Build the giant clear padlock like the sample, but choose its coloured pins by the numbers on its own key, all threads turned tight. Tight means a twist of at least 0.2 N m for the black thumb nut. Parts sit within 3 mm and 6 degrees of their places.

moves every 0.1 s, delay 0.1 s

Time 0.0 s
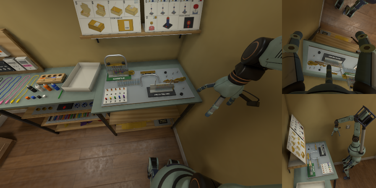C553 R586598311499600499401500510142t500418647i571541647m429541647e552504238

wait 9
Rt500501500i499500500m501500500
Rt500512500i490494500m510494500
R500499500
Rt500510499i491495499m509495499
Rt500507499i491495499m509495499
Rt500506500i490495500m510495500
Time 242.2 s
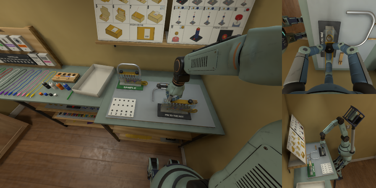C553 R545622331500600499566500575018t500483646i516509646m486507645e551510260

R502499501501533500500
R502499501501532500500i461479467m535484471
R502499502500533500500
R502499502500533500500
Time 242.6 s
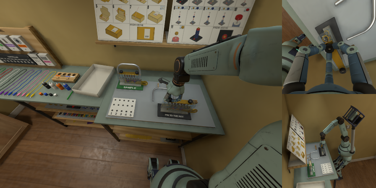C553 R545622331500600500592500540018t500483646i517508646m487508645e551510260

R502499502500533500500
R502499502500533500500
R502499501500532500500i458482466m532480472
R502499501500524500500i457485465m531477471
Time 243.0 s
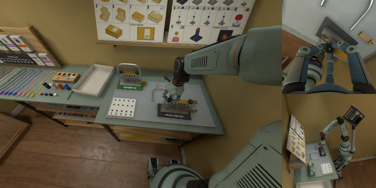C553 R545622331500600499600500491019t500483646i518505646m489512645e551510260

R503499501500515500500i456488466m529475472
R503498500500511500500
R503498500501511500500i455491466m527472472
R503499500501511500500i455493466m527471472
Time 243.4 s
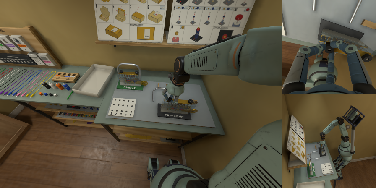C553 R545622331499600499593501462019t500484645i519501646m491514645e551510260

R503498500500511499500t501530480i454494466m526470471
R502498500499511499500
R502499500500511500500t501530480i454495465m526468470
R501500500500500500500
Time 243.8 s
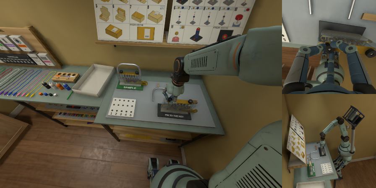C553 R545622331500600499586500450018t500484645i519501646m491514645e551510260

Rt501529480i453496465m526466469
Rt501529480i453496465m524466471
R501500499500500500500t501529481i453497465
Rt502529481m524465471
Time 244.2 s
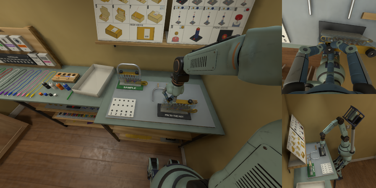C553 R545622331500600500587500450018t500484645i518503646m490513645e551510260

Rt501527483i455495466m526468471
Rt501513494i476494487m514484490
Rt500499500i501500500m501500500
Rt500498500i502501500m498501500
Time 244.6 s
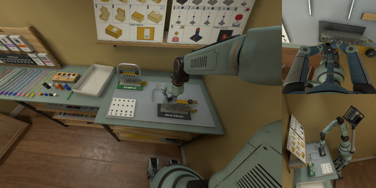C553 R545622331500600500587500450019t500483646i519503646m489513645e551510260

Rt500496499i503503500m496502500
Rt500495500i503506500m492501501
Rt500493500i503507500m492500501
Rt500496501i500508500m494498501
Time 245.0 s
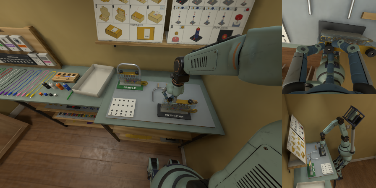C553 R545622331500600500587500450027t500479645i522505646m485515646e551510260

R500499500t500499501i499505500m496498500
R500495500
R500490500
R500491500
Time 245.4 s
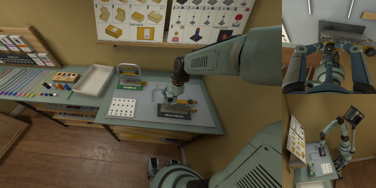C553 R545621331500600500586500450034t500475646i522512646m479513646e551510259

hold
hold
hold
Rt500495502i504502502m496502502
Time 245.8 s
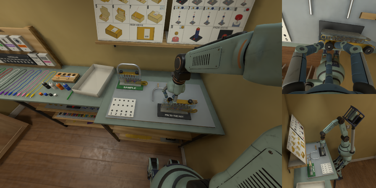C553 R545619331500600500586500450034t500475647i522512646m479513646e551509258

Rt500479505i517510505m482510505
Rt500464504i534520504m465520504
Rt500453499i542524499m458524499
Rt500465496i533519495m467519495
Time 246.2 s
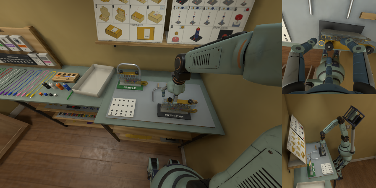C553 R545619331500600500586500450089t500447652i545526652m455527652e551509258

Rt500478495
hold
hold
hold
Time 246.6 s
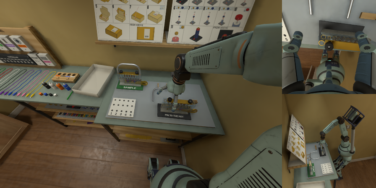C553 R545619331500600500586500450142t500418647i570540647m430541647e551509258

R500496507500494500500t500503500i498499500m502499500
R501492515500486500500t500513500i489494500m510494500
R502492525500477500500m510494500
R502494532500470500500t500510500i491495500m509494500
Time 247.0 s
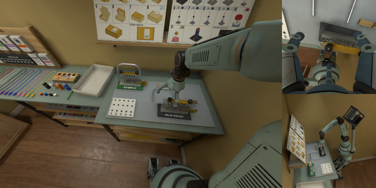C553 R545616337500600500595500468127t500428647i562535647m438536647e551511262

R502499535500464499500t500506500i491495500m509494500
R502503533500462499500t500506500i490494500m510494500
R502505530500462500500t500505500i490495500m510495500
R501506528501462500500t500506500i490495500m510495500
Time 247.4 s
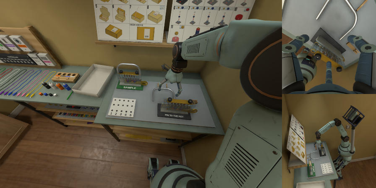C553 R546617352500600499597500523105t500436647i551529647m449529647e551517274

R501509527501461500500t500507500i490494500m510494500
R501511525501462500500t500508500i490494500m510494500
R502512524500462500500t500509500i490494496m510494496
R502513523500462500500t500509499i490494491m510494491
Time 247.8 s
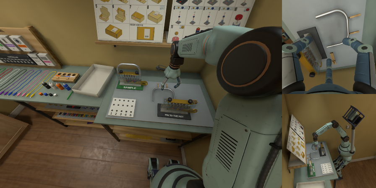C553 R546621362500600499573500569084t500444647i541524647m459524647e550522282

R501515522501462500500t500508499i489494487m511494487
R501516520501462500500t500510497i490494490m510494490
R501518519501461499500t500512492i490494494m510494494
R501520519501462499500t500512490i497498498m503498498
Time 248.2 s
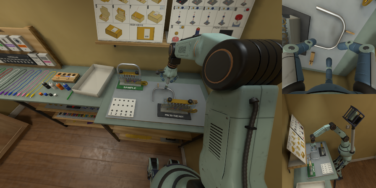C553 R547628372500600499523501597055t500456645i527516634m473516634e550530291

R501522518500461500500t500512489i496498499m504498499
R501524517500461500500t500510494
R501528515501462500500t500508497
R500531514501462500500t500501502i497498499m503498499
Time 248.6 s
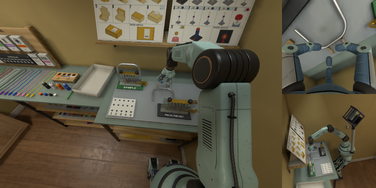C553 R547638379500600500464500593038t500471633i522513633m477513633e550538299

R500534511500464499500t500503499i488493493m512493493
R500535507500468499500t500499499i500500501m500500501
R500531504501477500500t500502499i503502502m497502502
R500523501501487500500
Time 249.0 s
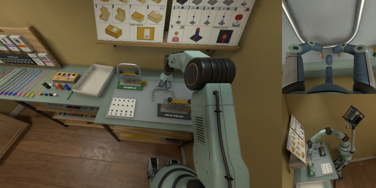C553 R548654384500600500421500562031t500473633i519511632m481511632e550550307

R500511500t500502500
R500504500500499500500
hold
hold
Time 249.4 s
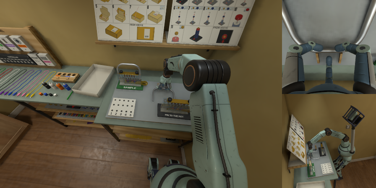C553 R548658384500600500419500558034t500475633i521513633m479513633e550551308

hold
R502505502
R503510504
R502513503
R501512502
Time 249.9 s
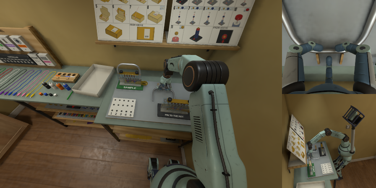C553 R548660385500600500419500558034t500475633i521513633m478513633e550554310

R501507501
R500502500
hold
hold
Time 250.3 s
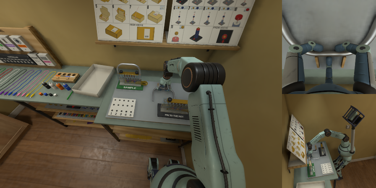C553 R549663385500600500419500558034t500475633i521513633m478513633e550555310

hold
hold
hold
hold
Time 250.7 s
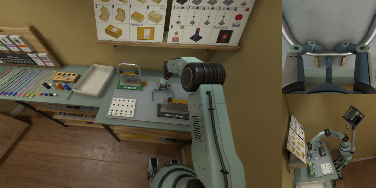C553 R549663385500600500419500558034t500475633i521513633m478513633e550555310

R500501500
R500502500t500506500i496497500m504497500
hold
Ri496497500m504497500
Rt500503500i496498500m505498500
R500502500t500503500i496498500m505498500
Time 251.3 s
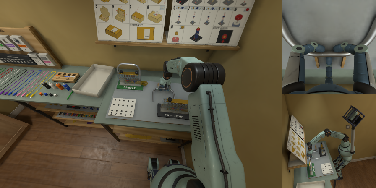C553 R549663385500600500419500558024t500481633i517510632m482510633e550555310

Rt500503500i496498500m500501500
Rt500499500i496498500m499501500
R500503500t500498500i496498500
Ri496498500
Ri496498500
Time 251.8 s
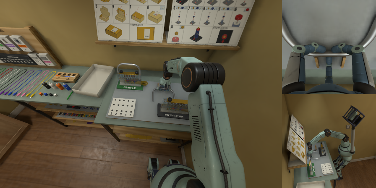C553 R548663385500600500419500558019t500481632i512506632m483510633e550555310

R501502500i496498500
Ri496498500
Rt500505498i494497496m507496496
Rt500510495i489494491m513493492
Rt500513492i484492486m518490487
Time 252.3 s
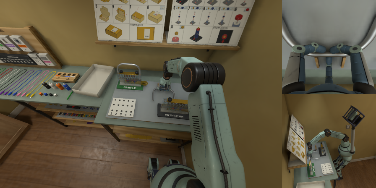C553 R549663385500600500419500558013t500485631i510503631m484509631e550556310

Rt500509494i485494488
Rt500509495m518490488
Rt500508496i487497491
hold
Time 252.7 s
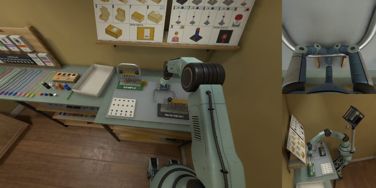C553 R549664385500600500419500558008t500489629i507499628m485509631e550556310

hold
R499499500501499500500
R499496500503499500500
R499493501506500499500
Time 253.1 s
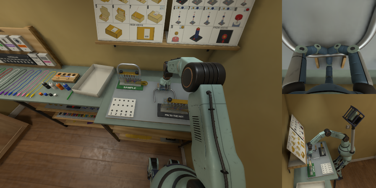C553 R549663385500600501418499558008t500489630i507499629m485510631e550555310

R499491502507500499500
R500493509505500500500
R501497514
R501501511499500500500i486498490m516488488
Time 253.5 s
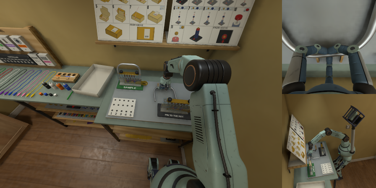C553 R549660389501600509419495558008t500489630i507499629m485510631e550552309

R500502504498500500500
R500502500498500500500
Rt500506496i490497492m512491491
Rt500502499i496500498m505497498
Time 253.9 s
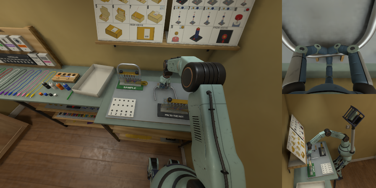C553 R549661390501600507418497558009t500488630i508499629m485510632e550555310

Rt500499500i501501500m499500500
R500501500t500497500i503502500m498501500
Rt500495500i504503500m496502500
Rt500487503i514511502m491505500
Rt500489502i516513503m490505500
Ri511511503m496501501
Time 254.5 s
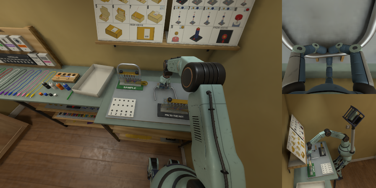C553 R549661390501600507418497558020t500482631i513503630m480513632e550555310

Ri503505501m502498500
Ri499501501
Rt500500501
Rm501499500
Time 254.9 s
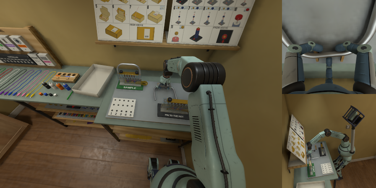C553 R549661390501600507418497558035t500475632i522512632m478513632e550555310

hold
hold
R500501500499498500500
R500502501498496500500
R500503502497494500500
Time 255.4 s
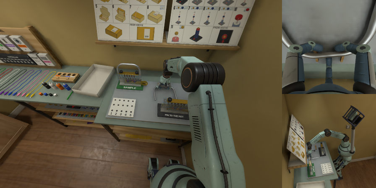C553 R549661390501600506417497556034t500475633i522512633m478512632e550555310

R500504502496492500500
R500503501496493500500
R500503500497496500500
R500501500499498500500
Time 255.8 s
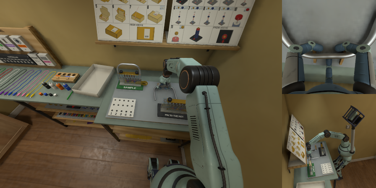C553 R549663390500600500412500548034t500475633i522512633m478512632e550560312

hold
hold
Rt500505500i496498500m504498500
hold
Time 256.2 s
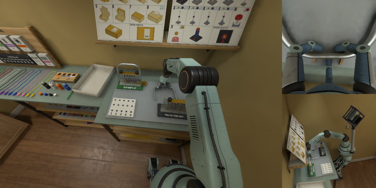C553 R549663390500600500412500547034t500475633i522512633m479512632e550561313

Ri496498500m504498500
Rt500503500i496498500m504498500
Rt500503500i496498500m504498500
Rt500503500i496498500m504498500
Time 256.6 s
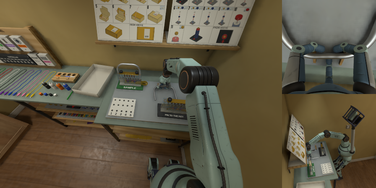C553 R549663390500600500412500547021t500481633i516509633m484509632e550561313

Rt500499500i499500500m500499500
Rt500503498i495497497m505497497
Rt500507496i491494494m509494494
Rt500509495i488493492m512493492
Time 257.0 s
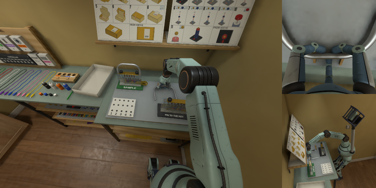C553 R549663390500600500412500547015t500483632i513507631m487507631e550561313

hold
Rt500504499i495498498m505497498
Rt500495505i507505506m493505506
Rm493505505
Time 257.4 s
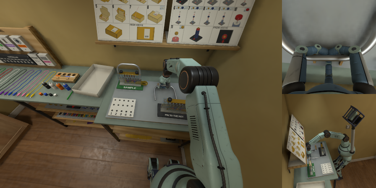C553 R549663390500600500412500547000t500490629i507503628m493503628e550561313

Rt500495503i506505504
Ri504503502m497502501
hold
Rm499501500
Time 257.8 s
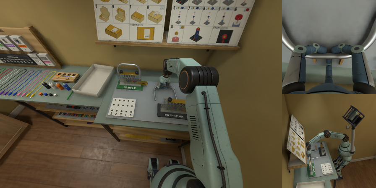C553 R549663390500600500412500547015t500485633i513507633m486508633e550561313

Ri502502501
Rm501500500
hold
R501500500i501501500
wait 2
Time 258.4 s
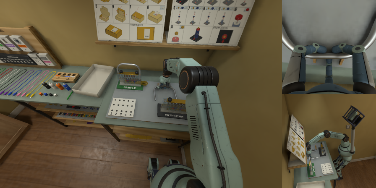C553 R549663390500600500412500547016t500484633i515509633m487508633e550561313

R500494500i499499500
R500487498
R500481496
R500477495
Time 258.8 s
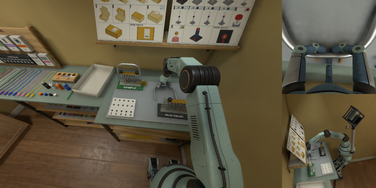C553 R549660390500600500412500547016t500484633i514509633m487508633e550559312

R500473492m500499499
R501470489
R501469483
R501470479i499499499
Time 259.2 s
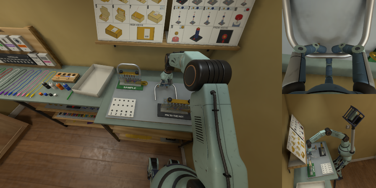C553 R549647385500600500412500547016t500484633i514508633m486508633e551546305

R501470476
R501472475
R501475476
R500477477t500501500i499500500m501500500
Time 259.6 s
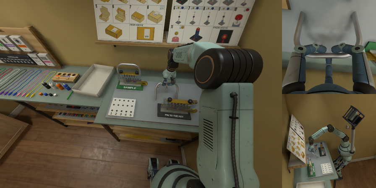C553 R549636376500600500412500547016t500484633i514508633m486508633e551536297

R500483482
R500489488t500496499i503503499m497502499
R501495494i503503499m497502499
Rt500495499i504503499m497502499
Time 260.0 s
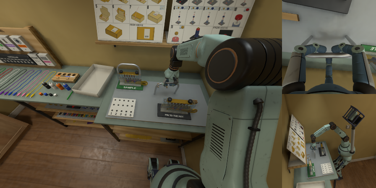C553 R550629368500600500412500547018t500483633i514508633m485509633e551528290

Rt500498500
R500500500i501501500
Ri500500501
Rt500506501i497498501m504498501
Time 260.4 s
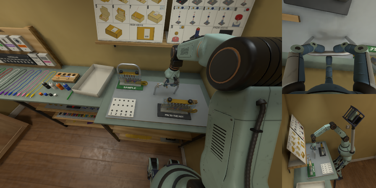C553 R550628368500600500412500547026t500479632i518511632m482510632e551528289

Rt500505500
Rt500505500i496497500m504498500
Rt500499500i495497500m499500500
Rm499500499
